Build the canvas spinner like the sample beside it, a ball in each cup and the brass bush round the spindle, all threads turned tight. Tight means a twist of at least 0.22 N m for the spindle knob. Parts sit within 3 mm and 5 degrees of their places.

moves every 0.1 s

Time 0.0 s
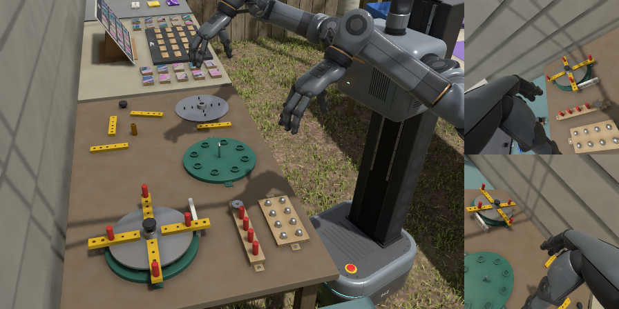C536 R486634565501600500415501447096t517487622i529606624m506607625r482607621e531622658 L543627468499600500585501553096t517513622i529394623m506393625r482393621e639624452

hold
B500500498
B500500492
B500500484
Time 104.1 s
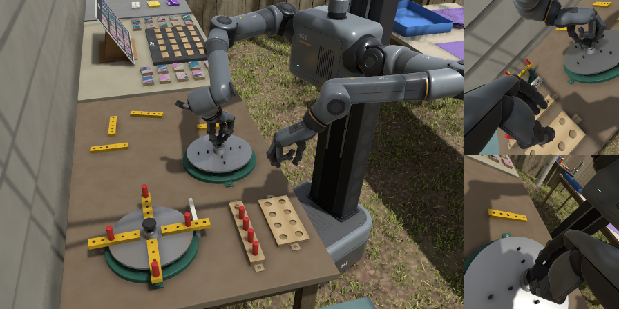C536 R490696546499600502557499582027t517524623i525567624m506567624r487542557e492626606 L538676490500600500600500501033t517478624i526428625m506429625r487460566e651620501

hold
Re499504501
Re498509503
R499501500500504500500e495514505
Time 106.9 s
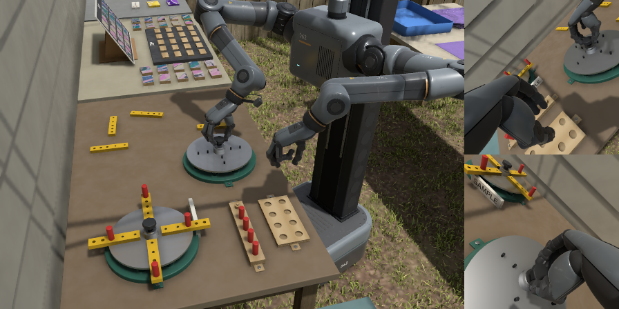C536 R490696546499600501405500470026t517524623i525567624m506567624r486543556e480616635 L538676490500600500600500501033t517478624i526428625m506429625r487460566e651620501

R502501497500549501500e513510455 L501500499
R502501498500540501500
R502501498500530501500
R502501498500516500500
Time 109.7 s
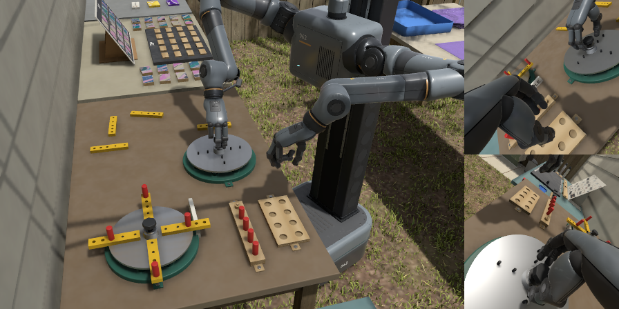C536 R491696546499600502511502401048t516515623i526579625m506579624r487540567e482603647 L538676490500600500600500501033t517478624i526428625m506429625r487460566e651620501

R499500500500477500500e496512499
R501500501501477499500e490529505
R500500502501472500500e488542505
R500500501501463500500e489553498
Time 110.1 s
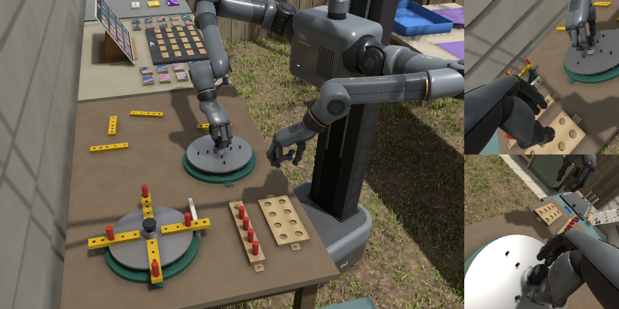C536 R491696546498600502553502415048t516515623i526579625m506579624r487540567e479613648 L538676490500600500600500501033t517478624i526428625m506429625r487460566e651620501

R499500501501456499500
R499500501501451499500
R499500500501447499500
R499500499501446500500e510514450
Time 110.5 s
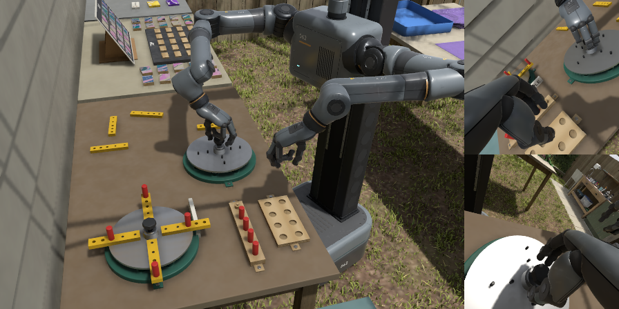C536 R490696547500600501597501474048t516515623i526579625m506579624r487540567e478630637 L538676490500600500600500501033t517478624i526428625m506429625r487460566e651620501

R499500499501446500500
R499499499502446501500e520499448
R499500499502446501500
R498499498502446501500e523497458
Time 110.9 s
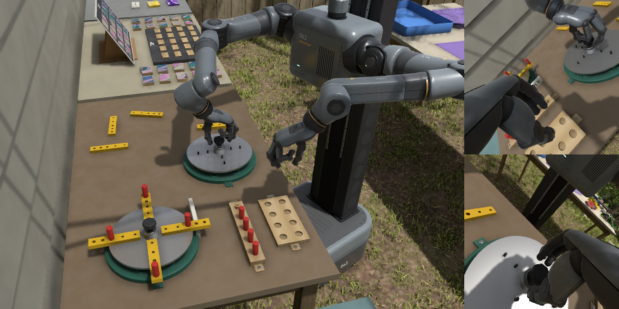C536 R490696546500600500590499544048t516515623i526579625m506579624r487540567e486632616 L538676490500600500600500501033t517478624i526428625m506429625r487460566e651620501

R499500498501448501500e523487466
R499499499501457502500e518480475
R498499500501469502500
R498499500501484501500e506495493
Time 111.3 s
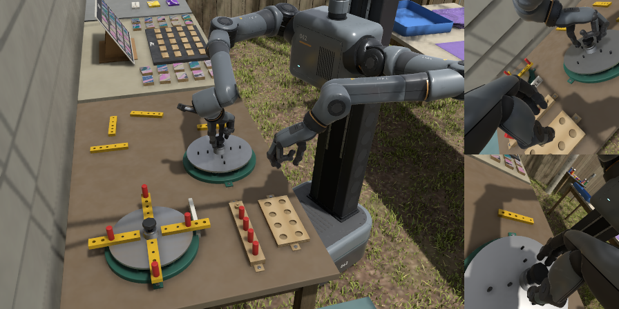C536 R490696546500600501545499589048t516515623i526579625m506579624r487540567e493627605 L538676490500600500600500501033t517478624i526428625m506429625r487460566e651620501

R499500500500495501500
R499500500
hold
hold
Re499504500
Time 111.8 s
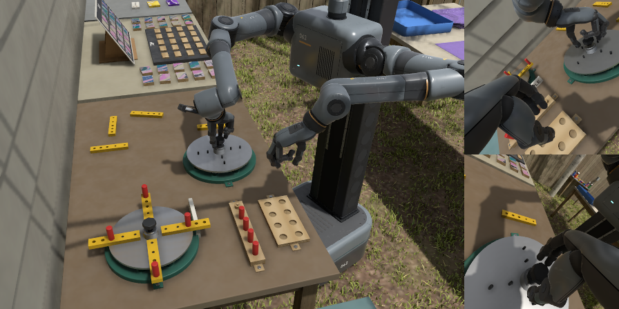C536 R490696546499600501541499591048t516515623i526579625m506579624r487540567e493626605 L538676490500600500600500501033t517478624i526428625m506429625r487460566e651620501

Re497511502
Rt500502500i500497499m500498500e497514503 Le501500500
R500500500t500505500i499494499m500495500
R502499500i500495500
